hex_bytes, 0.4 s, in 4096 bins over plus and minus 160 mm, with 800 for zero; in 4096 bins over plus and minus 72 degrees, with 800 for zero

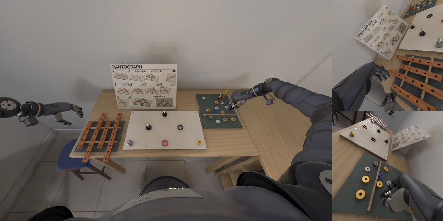R 441 571 463, 0 100 0, -97 0 25, 8, tips 15 31 124, 15 63 126, 7 44 64, -10 41 57, -22 41 51. L -476 486 312, 0 100 0, -56 0 -83, 42, tips 15 -18 124, 21 -75 125, 4 -75 125, -12 -76 122, -28 -78 109. Base. Head -9 53. Camera 640, 0 80 60, 100 0 0

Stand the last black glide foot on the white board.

A42B5F6C48047FD919FFF80080080080080080080180D7EE7F480C7F380080080080080080080080080090B800800800800800800800800800800800800800800800800800800800800
